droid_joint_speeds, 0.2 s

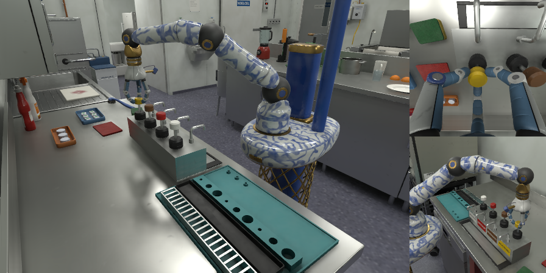R joints 32 48 -41 58 30 83 -116, 423 -454 1091, 1 0 -100, 65 76 1, 32, tips 0 -25 146, 21 12 146, -20 11 146. Torso joints 585. Base. Camera 993 511 1429, -64 -63 -43, -70 72 -1

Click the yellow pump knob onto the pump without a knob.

[0.00, 0.00, 0.00, 0.00, 0.00, 0.00, 0.00, 0.75, 0.000, -0.012, 0.001, 0.020, 0.008, 0.002, -0.020, 0.008, 0.002, 0.000, 0.000, 0.000, 0.00]
